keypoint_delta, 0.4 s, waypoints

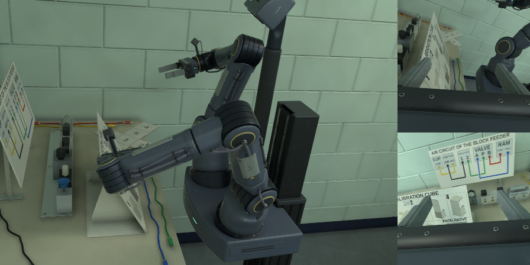R -77 520 1639, -92 26 -31, -28 14 95, 110. L -143 600 1115, 0 23 97, 96 -28 6, 110. Base. Camera 1788, 4 42 91, 99 -10 0

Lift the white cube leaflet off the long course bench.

R499501501 L398487644491575466579579460 B500500500
